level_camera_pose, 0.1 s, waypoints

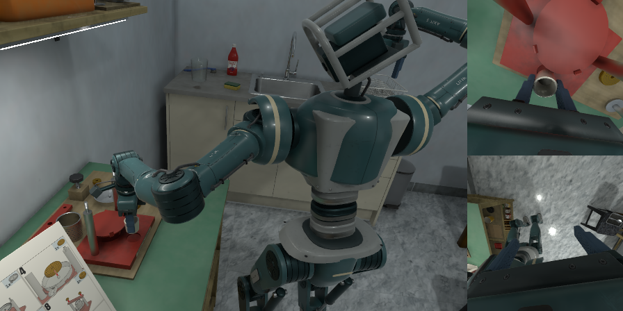R 543 242 1100, 0 100 0, 97 0 25, 110. L -248 650 708, 0 100 0, -16 0 99, 40. Base. Camera 1533, 4 49 87, 100 -8 0
R636561525500600500597500525110 L438662427500600500484500599040 B500500500

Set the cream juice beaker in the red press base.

R636560525 L438664427500600500484500599036
